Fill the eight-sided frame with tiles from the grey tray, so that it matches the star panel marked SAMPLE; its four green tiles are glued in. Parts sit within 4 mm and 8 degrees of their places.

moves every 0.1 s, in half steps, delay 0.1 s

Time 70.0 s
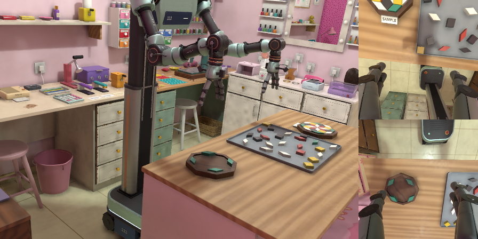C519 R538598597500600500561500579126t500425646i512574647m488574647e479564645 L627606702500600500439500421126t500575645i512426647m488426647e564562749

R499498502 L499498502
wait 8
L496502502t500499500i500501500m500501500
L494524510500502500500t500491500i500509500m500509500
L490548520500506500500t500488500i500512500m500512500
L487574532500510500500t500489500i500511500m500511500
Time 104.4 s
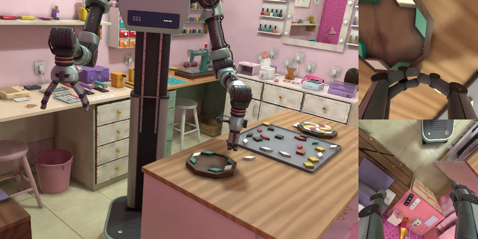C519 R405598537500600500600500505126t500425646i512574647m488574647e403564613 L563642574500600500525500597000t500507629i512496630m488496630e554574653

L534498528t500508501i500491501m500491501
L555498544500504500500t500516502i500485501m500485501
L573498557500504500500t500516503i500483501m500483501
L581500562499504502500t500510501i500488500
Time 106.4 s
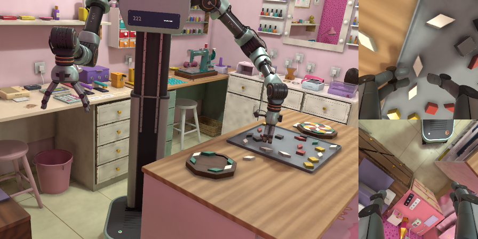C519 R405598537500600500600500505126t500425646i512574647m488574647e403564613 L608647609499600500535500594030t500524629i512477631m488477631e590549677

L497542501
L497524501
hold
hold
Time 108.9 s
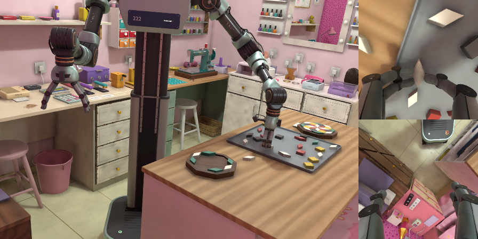C519 R405598537500600500600500505126t500425646i512574647m488574647e403564613 L608648609500600500536500593016t500519630i512485631m488486631e587552676

L417476441502510501500t500492496
L409490434500510500500
L408496431500510500500
L408498431500510500500
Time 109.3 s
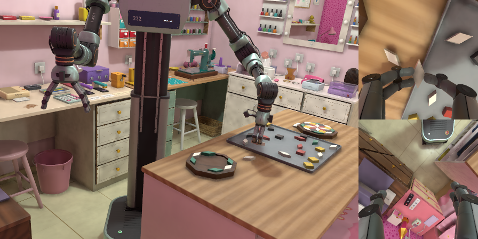C519 R405598537500600500600500505126t500425646i512574647m488574647e403564613 L593643597500600500542500591016t500519630i512485631m488486631e581559672

L407498433500510500500i500507497m500507497
L408498436500512500500
L409498434500512500500
L408498431498510499500
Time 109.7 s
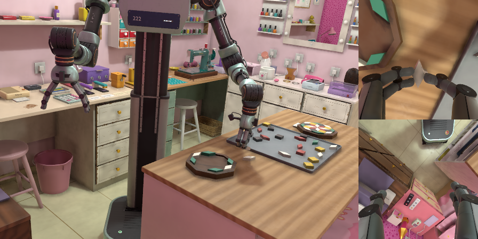C519 R405598537500600500600500505126t500425646i512574647m488574647e403564613 L574643582500600500549500587016t500519630i512485631m488486631e564570660

L408498431498510499500
L407498433500512500500
L409496434500512500500
L409496434500510500500
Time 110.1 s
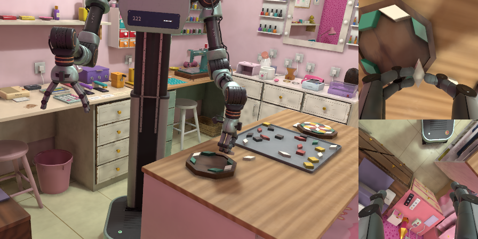C519 R405598537500600500600500505126t500425646i512574647m488574647e403564613 L555643567500600500556500583016t500519630i512485631m488486631e546575646

L409498434498510499500
L413500436498510499500
L430510449500508500500
L453520466500506500500
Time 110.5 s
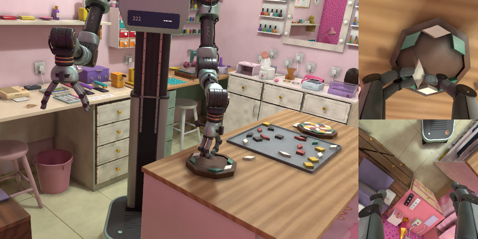C519 R405598537500600500600500505126t500425646i512574647m488574647e403564613 L536643552500600500562500578016t500519630i512485631m488486631e531572631

L476516485
hold
L502498504
L502498504
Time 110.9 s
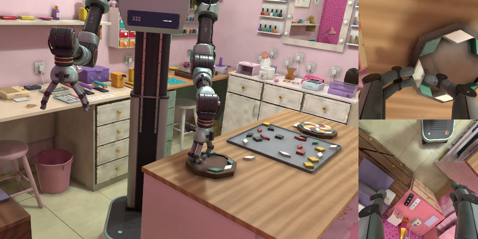C519 R405598537500600500600500505126t500425646i512574647m488574647e403564613 L529646547501600500564499577016t500519630i512485631m488486631e527568625

L502500501
L503504499499502502500
L504510498499504502500
L506520499
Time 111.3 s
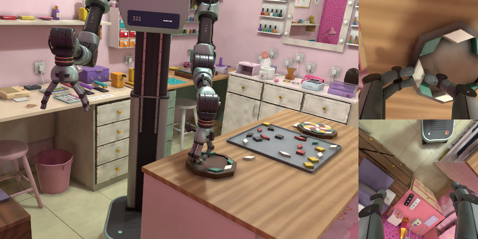C519 R405598537500600500600500505126t500425646i512574647m488574647e403564613 L529647547500600500565500576016t500519630i512485631m488486631e527568625

L502524501
L500516500
L496506500
hold
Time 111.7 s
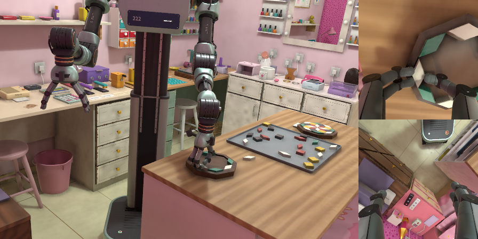C519 R405598537500600500600500505126t500425646i512574647m488574647e403564613 L530651547500600500565500576016t500519630i512485631m488486631e528567623

hold
L502498501
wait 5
L502498501
hold
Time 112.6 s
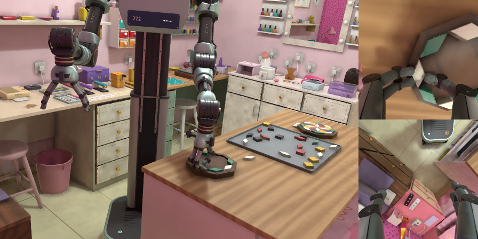C519 R405598537500600500600500505126t500425646i512574647m488574647e403564613 L530652546500600500565500576016t500519630i512485631m488486631e528567622

hold
L501498503
hold
Lt500495498i500503499m500503498
L501500503t500501500i500501500m500501500
Lt500502500i500498500m500498500
Lt500503500i500497500m500497500
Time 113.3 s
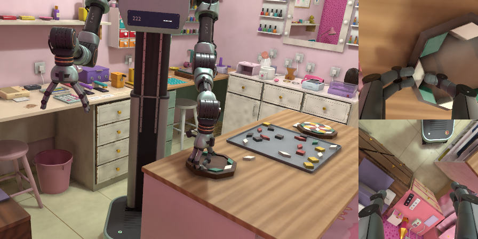C519 R405598537500600500600500505126t500425646i512574647m488574647e403564613 L530652546500600500565500576016t500519630i512485631m488486631e528567622

L501486503t500504500i500495500m500495500
L502458504t500505500i500493500m500492500
L524448515t500503500
L557462533m500496499
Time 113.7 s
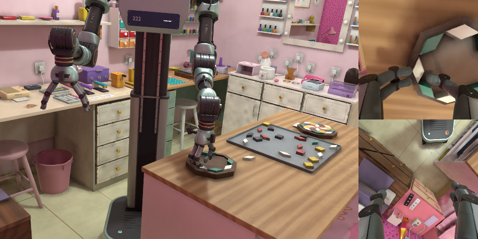C519 R405598537500600500600500505126t500425646i512574647m488574647e403564613 L530647546500600500565501576027t500524630i512479631m488480631e528568624

L584478547
L595490552
L595498552500502500500
L597500553
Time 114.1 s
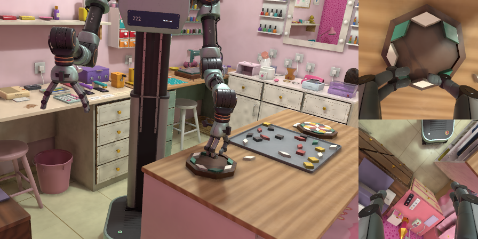C519 R405598537500600500600500505126t500425646i512574647m488574647e403564613 L547643556500600500565500576030t500525630i512477631m488477631e538572634

L597498553
L595498552
L593498551
L595500552
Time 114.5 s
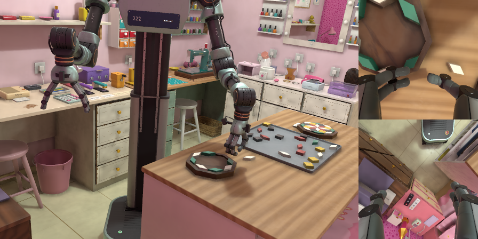C519 R405598537500600500600500505126t500425646i512574647m488574647e403564613 L568643567500600499566500575030t500525630i512477631m488477631e553572644

L597498553500502500500
L597498553
L595498552
L597498553
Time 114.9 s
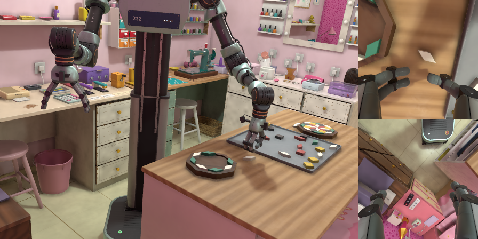C519 R405598537500600500600500505126t500425646i512574647m488574647e403564613 L588643578500600499567501574030t500525630i512477631m488477631e569567653

L592498553
L595498552
L595498552
L594498554500502500500
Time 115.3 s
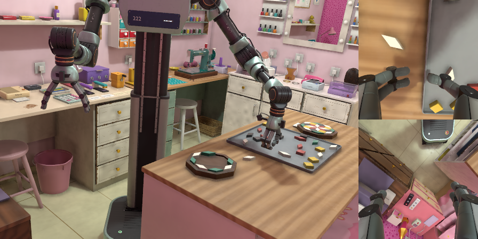C519 R405598537500600500600500505126t500425646i512574647m488574647e403564613 L608643589500600499567501574030t500525630i512477631m488477631e581559659

L585498548
L575498542
L550496529
L521496515
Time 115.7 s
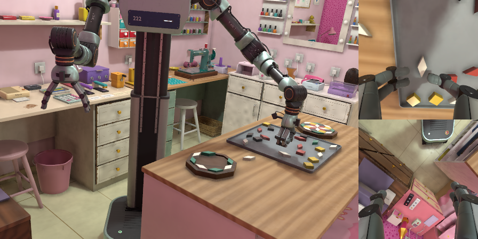C519 R405598537500600500600500505126t500425646i512574647m488574647e403564613 L626643598499600500567501574030t500525630i512477631m488477631e588552661

hold
hold
hold
hold
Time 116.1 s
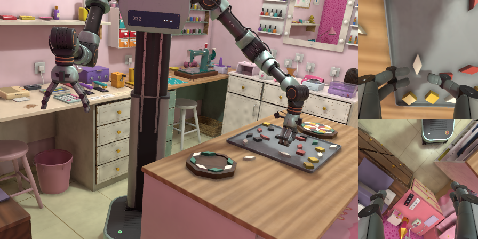C519 R405598537500600500600500505126t500425646i512574647m488574647e403564613 L627643599500600500567501574030t500525630i512477631m488477631e589551661

hold
L494498501
hold
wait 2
L499524502
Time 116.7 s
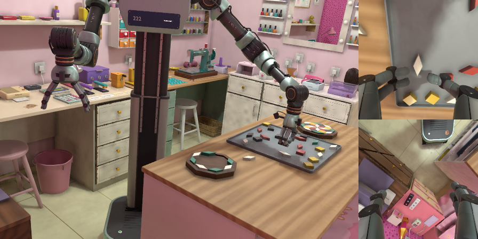C519 R405598537500600500600500505126t500425646i512574647m488574647e403564613 L627643599500600500567501574030t500525630i512477631m488477631e589552661

L497550501
L494554501
L497538501
L499520502
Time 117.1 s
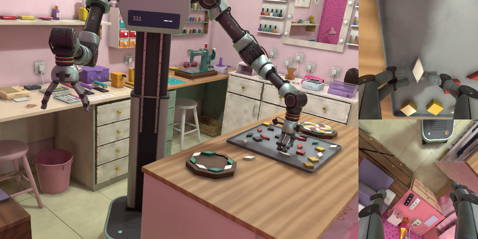C519 R405598537500600500600500505126t500425646i512574647m488574647e403564613 L627652599499600500567501574030t500525630i512477631m488477631e585555656

hold
L498496503
hold
hold
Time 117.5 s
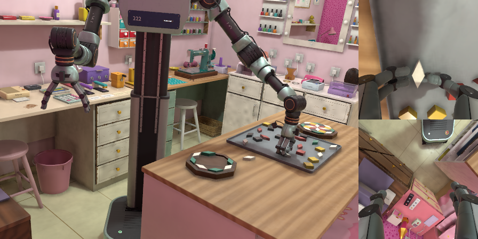C519 R405598537500600500600500505126t500425646i512574647m488574647e403564613 L627655599499600500567501574030t500525630i512477631m488477631e583556653

Lt500494500i500505500m500504500
Lt500493500m500505500
Li500505500m500505500
Lt500497500i500505500m500505500
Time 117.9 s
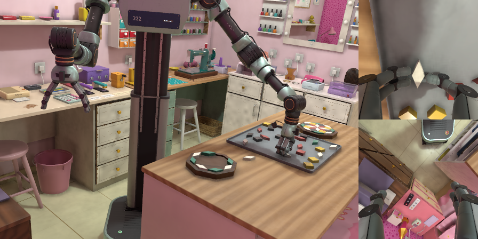C519 R405598537500600500600500505126t500425646i512574647m488574647e403564613 L627654599500600500567501574023t500520630i512480631m488480631e583556653

Lt500498500i500505500m500505500
Lt500498500i500505500m500505500
Lt500502499i500501499m500501500
Lt500498498i500503498m500502499
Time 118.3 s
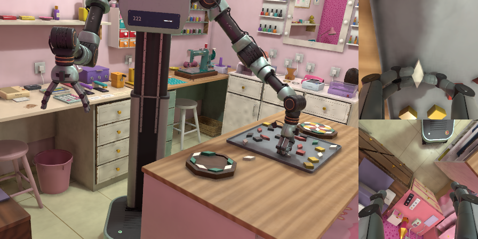C519 R405598537500600500600500505126t500425646i512574647m488574647e403564613 L626654599500600500567501574016t500518630i512484632m488485631e583556653

Lt500495496i500504497m500504497
Lt500492496i500505497m500505497
hold
Lt500491496i500507497m500507497
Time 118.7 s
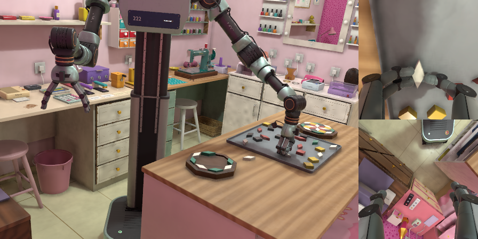C519 R405598537500600500600500505126t500425646i512574647m488574647e403564613 L627655599500600500567501574016t500518629i512485631m488485631e583556653

hold
hold
L499490502
L499464502
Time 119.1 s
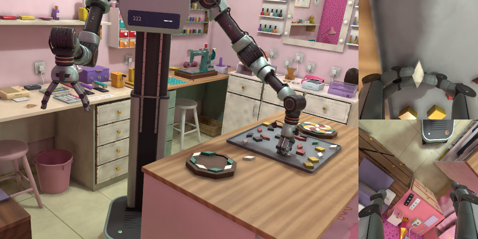C519 R405598537500600500600500505126t500425646i512574647m488574647e403564613 L627654599500600500567501574016t500518630i512485631m488485631e583556653

L490440501
L459440491
L423458480500500500500
L398476472500498500500
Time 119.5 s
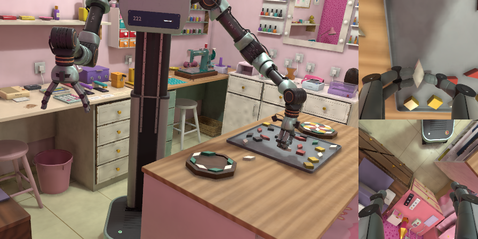C519 R405598537500600500600500505126t500425646i512574647m488574647e403564613 L623645598500600500567500574016t500518630i512485631m488485631e587553661

L388490468
L391498467500498500500
L391498467500498500500
L388498468
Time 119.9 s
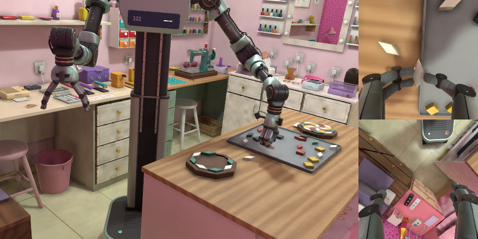C519 R405598537500600500600500505126t500425646i512574647m488574647e403564613 L602643591500600500567500575016t500518630i512485631m488485631e581559665

L391498470500498500500
L388498468
L388498468500498500500
L390498469500498500500
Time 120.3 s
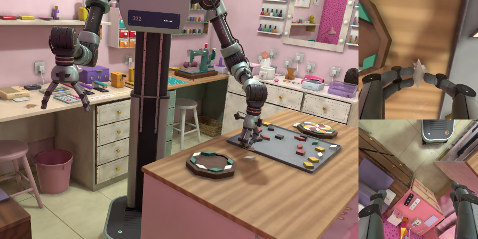C519 R405598537500600500600500505126t500425646i512574647m488574647e403564613 L578643584501600500565500576016t500518630i512485631m488485631e567569662

L392500468
L414512475500498500500
L438522485
L468518494
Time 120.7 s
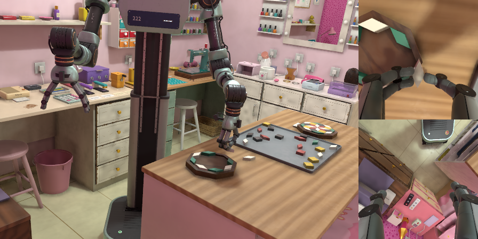C519 R405598537500600500600500505126t500425646i512574647m488574647e403564613 L557644577501600500564499576016t500518630i512485631m488485631e550575656

L491506499499500502500
hold
hold
hold
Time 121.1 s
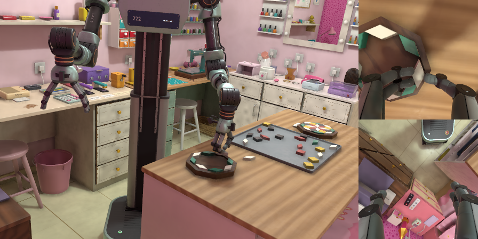C519 R405598537500600500600500505126t500425646i512574647m488574647e403564613 L553646576500600500564500577016t500518630i512485631m488485631e546576655

hold
hold
L502498501
hold
